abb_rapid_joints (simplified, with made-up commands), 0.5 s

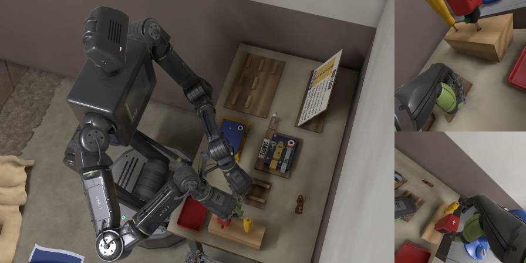R joints 58 56 -47 122 52 -92 53, 475 -243 247, -1 0 -100, 100 -3 -1, 59, tips 15 10 124, 23 84 125, 6 84 125, -10 40 66, -22 39 60. L joints 32 0 -55 85 10 -71 27, 471 -96 13, 0 1 -100, -87 50 1, 0, tips 17 -35 107, 19 -54 108, 7 -43 67, -10 -40 59, -21 -40 54. Torso joints 443. Base. Camera 669 -725 1755, -22 42 -88, 94 33 -7
T_ROB_R: MoveAbsJ [58.4,55.7,-46.5,122.0,52.2,-92.0,52.7], v10, fine, tool0;
T_ROB_R: g_MoveTo 58.7;
T_ROB_R: Set_thumb [14.6,10.1,124.4];
T_ROB_R: Set_index [23.3,83.9,125.5];
T_ROB_R: Set_middle [6.4,83.6,125.1];
T_ROB_R: Set_ring [-10.0,40.3,65.9];
T_ROB_R: Set_little [-21.7,39.0,59.6];
T_ROB_L: MoveAbsJ [32.3,0.2,-54.5,84.9,9.9,-70.8,27.2], v10, fine, tool0;
T_ROB_L: g_MoveTo 0.0;
T_ROB_L: Set_thumb [17.3,-35.2,106.8];
T_ROB_L: Set_index [18.8,-53.7,108.0];
T_ROB_L: Set_middle [6.5,-43.3,66.5];
T_ROB_L: Set_ring [-9.6,-40.3,59.5];
T_ROB_L: Set_little [-21.1,-39.9,54.0];
Set_torso [443.3];
Set_base [0.0,0.0,0.0];

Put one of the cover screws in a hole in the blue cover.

T_ROB_R: g_MoveTo 58.9;
T_ROB_R: Set_thumb [14.7,9.8,124.4];
T_ROB_R: Set_index [23.3,84.1,125.5];
T_ROB_R: Set_middle [6.4,83.4,124.8];
T_ROB_R: Set_ring [-10.0,41.0,66.0];
T_ROB_R: Set_little [-21.5,39.0,59.7];
T_ROB_L: MoveAbsJ [33.3,1.0,-53.5,89.1,11.6,-75.0,26.3], v50, fine, tool0;
T_ROB_L: Set_thumb [18.2,-43.7,102.2];
T_ROB_L: Set_index [20.2,-46.2,103.4];
T_ROB_L: Set_middle [6.6,-44.3,64.0];
T_ROB_L: Set_ring [-9.6,-40.8,57.4];
T_ROB_L: Set_little [-21.2,-40.9,51.6];
Set_base [0.2,-0.1,0.0];
